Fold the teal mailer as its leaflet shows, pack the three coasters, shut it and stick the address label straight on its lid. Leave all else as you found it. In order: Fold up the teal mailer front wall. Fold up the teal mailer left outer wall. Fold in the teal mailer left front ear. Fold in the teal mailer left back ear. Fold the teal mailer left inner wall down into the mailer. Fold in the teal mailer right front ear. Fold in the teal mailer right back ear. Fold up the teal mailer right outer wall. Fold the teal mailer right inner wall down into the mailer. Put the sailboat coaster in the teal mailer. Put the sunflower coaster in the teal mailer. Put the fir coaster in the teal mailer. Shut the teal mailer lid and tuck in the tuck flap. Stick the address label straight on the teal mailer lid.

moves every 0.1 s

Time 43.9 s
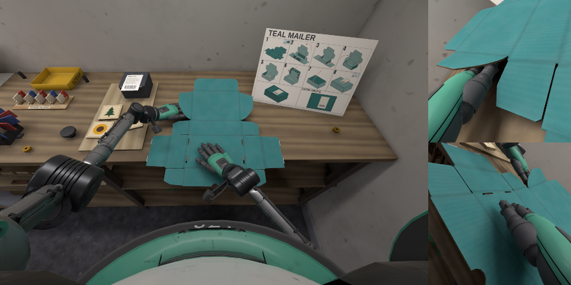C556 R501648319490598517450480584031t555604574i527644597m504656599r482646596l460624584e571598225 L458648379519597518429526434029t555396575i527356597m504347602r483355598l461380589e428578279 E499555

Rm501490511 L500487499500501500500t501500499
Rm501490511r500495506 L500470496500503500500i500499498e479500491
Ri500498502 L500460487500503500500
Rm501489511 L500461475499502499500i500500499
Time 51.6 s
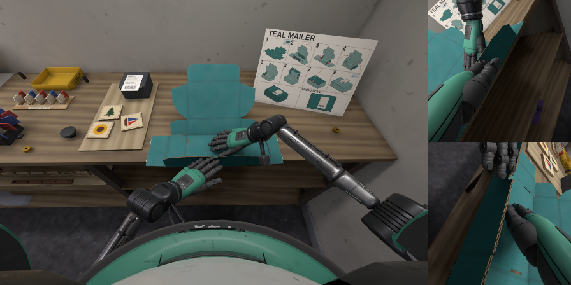C556 R524641337513598516402510516029t555604574i526643598m502654601r482645597l460624584e591585261 L488634294512598514436518426030t556396575i527357596m504346602r483351593l460378587e426590199 E499555

Ri506494506 L463493481503510497500r492498496
Rm508489511 L453495487502511498500r495501501
Rm508489511 L448497493501511498500r502502503
Ri505495505 L445498498501509498500r505502502
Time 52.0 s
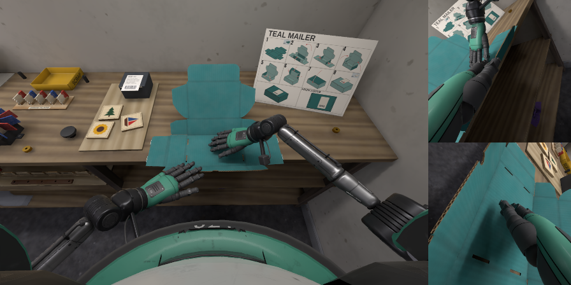C556 R524641337513598516402510516029t555604574i527642598m503654601r482645597l460624584e591585261 L469631289517597515426523436030t556396575i527357596m504347602r479352594l460378587e399574200 E499555

Rm508489511 L448498502501507498500e442441529
L467499503500504499500r502500500e466460521
Ri504496504m508489511 L487500502
Lr500499498
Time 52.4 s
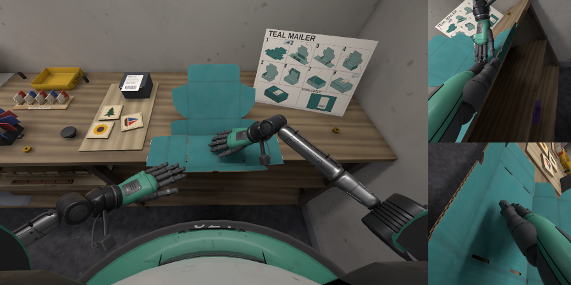C556 R524641337513598516402510516029t555604574i527642598m504654602r482645597l460624584e591585261 L458631290519597515424524440030t556396575i527357596m504347602r482355598l460378587e383558208 E499555

Rm508489511 L500500500
hold
Ri504497504
Lr500498497
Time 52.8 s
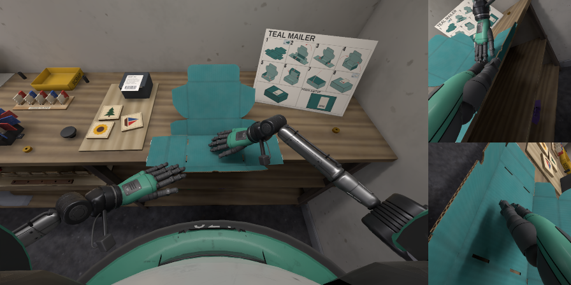C556 R524641337513598516402510516030t555604574i528643598m504654601r482645597l460624584e591585261 L458631290519597515424524440030t556396575i527357596m504347602r482357600l460378587e383558208 E499555

Ri503497503
L501499500
hold
hold
Ri503498501
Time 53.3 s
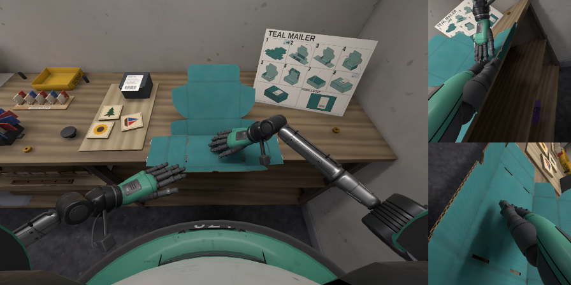C556 R524641337512598516402510516029t555604574i527642599m504653602r482645597l460624584e591585261 L458631290519597515424524440030t556396575i527357596m504347602r483358601l460378587e383558208 E499555

Rm509489510
Ri503499500
R502510490i503499500
R503510480i503499499
R503510477i503500498m509489510
Ri503501497
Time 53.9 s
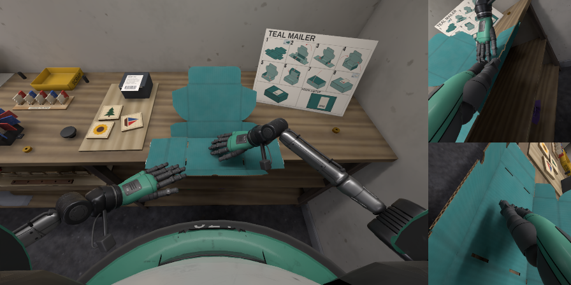C556 R524641332513598517402510516029t555604574i527642599m504653602r482645597l460624584e593585258 L458631290519597515424524440030t556396575i527357596m504347602r483358601l460378587e383558208 E499555

Ri503501496
R502509495i503502495
Ri503502495
Ri502500496 Le504505494
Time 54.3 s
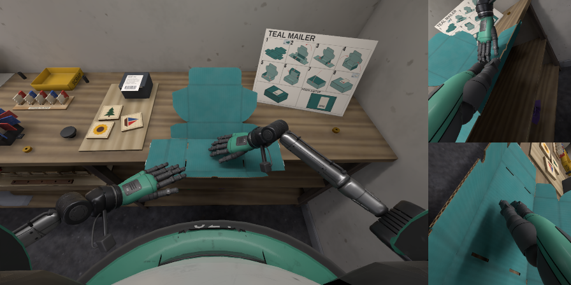C556 R524641331513598517402510516030t555604574i529644594m504654601r482645597l460624584e593585257 L458631290519597515424524440030t556396575i527357596m504347602r483358601l460378587e383558208 E499555

Ri498499502 Le514515484
Rm510487512 Le523522476
Ri497499504 Le529525474
Ri498498504 Le533525476
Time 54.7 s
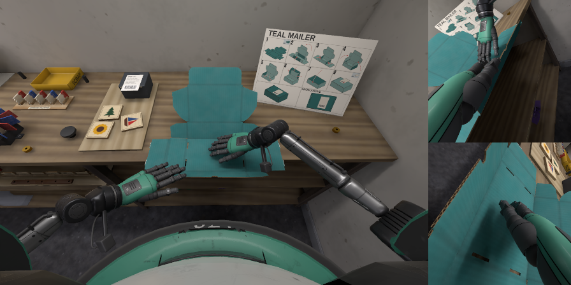C556 R524641331513598517402510516030t555604574i528644595m503654601r482645597l460624584e593585257 L458631290519597515424524440030t556396575i527357596m504347602r483358601l460378587e391565200 E499555

Ri499499502m510487513 Le535525478
Rm511486513 L500499501e538524480
Le540523483
Ri499499501 Le542521486
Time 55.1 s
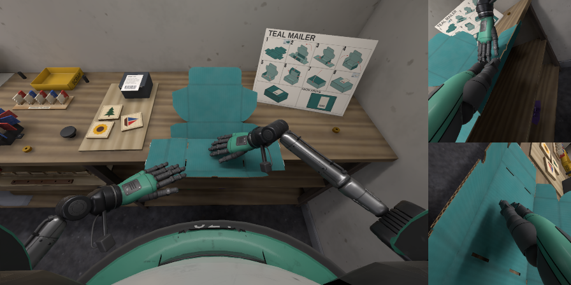C556 R524641331513598517402510516030t555604574i527644596m503654601r482645597l460624584e593585257 L458631290519597514424524440030t556396575i527357596m504347602r483358601l460378587e407575192 E499555

Le543520489
L500500501e545519492
Ri499499501m512486513 L500500501e546518495
Ri499499502 Le541514498
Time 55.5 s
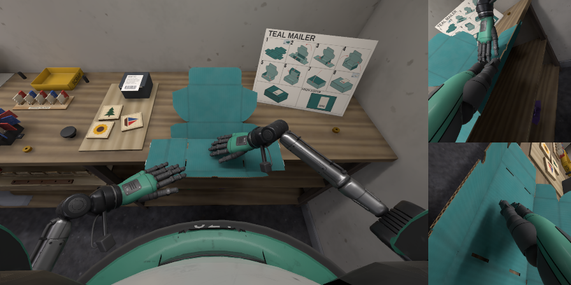C556 R524641332513598517402510516030t555604574i527644596m503654601r482645597l460624584e593585257 L458631290519597514424524440030t556396575i527357596m504347602r483358601l460378587e425583188 E499555

hold
hold
hold
R499493496 L481500489501496500500e492487486
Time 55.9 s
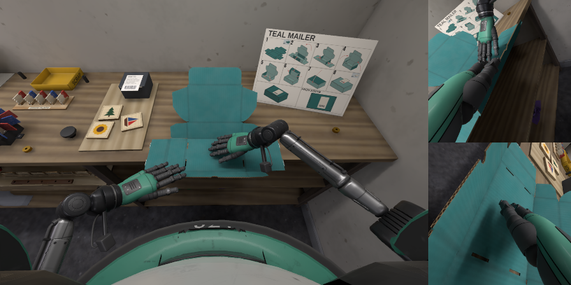C556 R524641331513598517402510516030t555604574i527644597m503654601r482645597l460624584e593585257 L458631290519597514424524440030t556396575i527357596m504347602r483358601l460378587e431585188 E499555

R495479497i498498502m513485513 L463500479501491500500e488474473
R484480498496498497500i499500500 L453501475500488500500e495471470
R471489499495498501500i501500500m502494504 L455502479500486500500e504476476
R458498499495499504500i500501499m493510492 L463510489499484500500e501483485
